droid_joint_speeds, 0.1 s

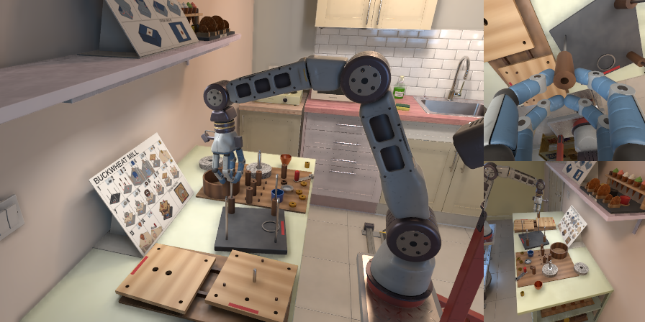R joints 6 19 89 3 79 101, 802 -44 265, -13 6 -99, -31 -95 -2, 19, tips 19 -17 147, 18 18 147, -18 6 143, -18 -7 143. Torso joints 388. Base. Camera 550 812 746, 22 -88 -43, -97 -25 1

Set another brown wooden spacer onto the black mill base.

[0.01, 0.01, 0.04, 0.00, -0.05, -0.01, 0.97, 0.000, 0.000, 0.000, 0.000, 0.000, 0.000, 0.000, 0.000, 0.000, 0.000, 0.000, 0.000, 0.000, 0.000, 0.000, 0.00]
